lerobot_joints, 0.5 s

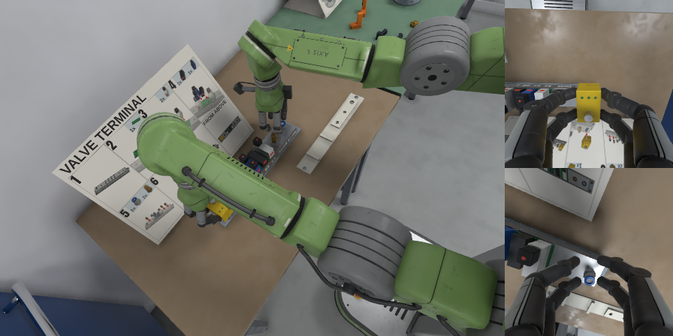R joints -20 14 63 20 139 120 -136, 571 -23 66, 0 0 -100, 42 -91 0, 24, tips 18 -20 146, 18 20 147, -18 20 147, -18 -20 147. L joints 9 -11 81 42 118 150 21, 512 264 133, 0 0 -100, -1 100 0, 27, tips 19 21 145, 18 -22 145, -18 -22 146, -18 22 146. Torso joints 748. Base. Camera 228 330 699, 42 -28 -86, -77 -61 -18
{"right_j1.pos": -19.6, "right_j2.pos": 13.8, "right_j3.pos": 63.3, "right_j4.pos": 19.9, "right_j5.pos": 139.2, "right_j6.pos": 119.7, "right_j7.pos": -136.1, "right_grip.pos": 19, "right_thumb_x.pos": 18.0, "right_thumb_y.pos": -20.1, "right_thumb_z.pos": 146.2, "right_index_x.pos": 18.4, "right_index_y.pos": 20.3, "right_index_z.pos": 146.6, "right_middle_x.pos": -18.4, "right_middle_y.pos": 19.8, "right_middle_z.pos": 146.7, "right_ring_x.pos": -18.4, "right_ring_y.pos": -19.8, "right_ring_z.pos": 146.6, "left_j1.pos": 8.7, "left_j2.pos": -10.5, "left_j3.pos": 81.4, "left_j4.pos": 42.5, "left_j5.pos": 118.5, "left_j6.pos": 149.6, "left_j7.pos": 20.5, "left_grip.pos": 22, "left_thumb_x.pos": 18.9, "left_thumb_y.pos": 21.1, "left_thumb_z.pos": 145.4, "left_index_x.pos": 18.4, "left_index_y.pos": -22.3, "left_index_z.pos": 145.4, "left_middle_x.pos": -18.4, "left_middle_y.pos": -21.7, "left_middle_z.pos": 145.6, "left_ring_x.pos": -18.4, "left_ring_y.pos": 21.7, "left_ring_z.pos": 145.6, "t1.pos": 747.7, "forward.pos": 0.0, "left.pos": 0.0, "turn_left.pos": 0.0}

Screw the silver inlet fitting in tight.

{"right_j1.pos": -19.6, "right_j2.pos": 13.7, "right_j3.pos": 62.1, "right_j4.pos": 20.3, "right_j5.pos": 140.0, "right_j6.pos": 118.3, "right_j7.pos": -136.1, "right_grip.pos": 19, "right_thumb_x.pos": 18.0, "right_thumb_y.pos": -20.1, "right_thumb_z.pos": 146.2, "right_index_x.pos": 18.4, "right_index_y.pos": 20.5, "right_index_z.pos": 147.0, "right_middle_x.pos": -18.4, "right_middle_y.pos": 19.5, "right_middle_z.pos": 146.7, "right_ring_x.pos": -18.4, "right_ring_y.pos": -19.4, "right_ring_z.pos": 146.6, "left_j1.pos": 8.7, "left_j2.pos": -10.5, "left_j3.pos": 81.5, "left_j4.pos": 42.4, "left_j5.pos": 118.5, "left_j6.pos": 149.7, "left_j7.pos": 20.5, "left_grip.pos": 10, "left_thumb_x.pos": 18.7, "left_thumb_y.pos": -3.6, "left_thumb_z.pos": 134.1, "left_index_x.pos": 18.4, "left_index_y.pos": 13.6, "left_index_z.pos": 127.5, "left_middle_x.pos": -18.4, "left_middle_y.pos": 14.2, "left_middle_z.pos": 126.8, "left_ring_x.pos": -18.4, "left_ring_y.pos": -13.1, "left_ring_z.pos": 128.1, "t1.pos": 747.7, "forward.pos": 0.1, "left.pos": 0.1, "turn_left.pos": 0.0}
